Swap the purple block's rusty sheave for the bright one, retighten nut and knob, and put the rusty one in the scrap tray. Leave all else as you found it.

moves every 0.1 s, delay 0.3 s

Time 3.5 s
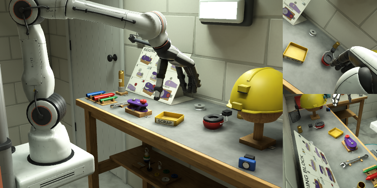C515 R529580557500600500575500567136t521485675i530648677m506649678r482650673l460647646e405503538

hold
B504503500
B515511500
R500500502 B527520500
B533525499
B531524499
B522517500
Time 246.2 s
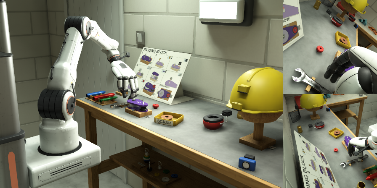C515 R481619685500600500562500422039t521536676i533597678m509597678r486557594l470555585e432524612

R500512499
R500506498
hold
hold
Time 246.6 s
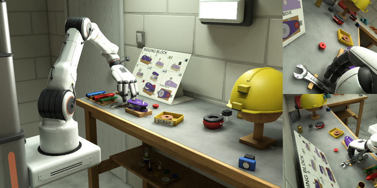C515 R481626684500600500563500422039t521536676i533597678m509597678r486557594l470555585e432525613

Rt500503500i500497500m500497500
Rt500505500i500495500m500495500
Ri500494500m500495500
Rt500505500i500494500m500495500
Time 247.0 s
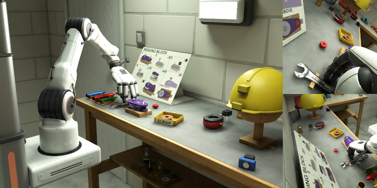C515 R481627684500600500563500422039t521536676i533596678m509597678r486557594l470555585e432525613

R500500498t500504500i500494500m500495500
Rt500504500i500494500m500495500
Rt500505500i500494500m500495500
Rt500505500i500494500m500495500
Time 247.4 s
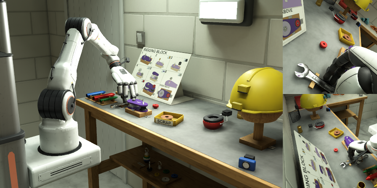C515 R481627684500600500563500422029t521540677i533590678m509591678r486557594l470555585e432525613

Rt500506500i500494500m500494500
Rt500506500i500500499m500494500
Rt500501499m500494499
Rt501510497i499493498m500496498r500500498l500500498
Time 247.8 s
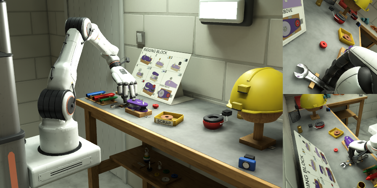C515 R481627684500600500563500422017t521545677i534582679m509583678r486557594l470555585e432525613

Rt501520494i498488497m499492495r500500496l501500496
Rt502528491i498486496m499489494r500500496
Rr500500496l501501496
Ri497487495r500500496l501501496
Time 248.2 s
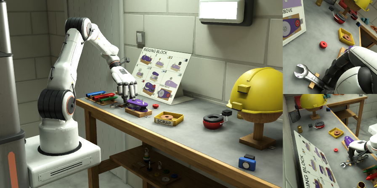C515 R481627684500600500563500422015t522545677i534581678m509580679r486557593l470555585e432525613

Rr500500496
Rt503526491r500501496l500501497
Rr500501496l500501497
R500498498
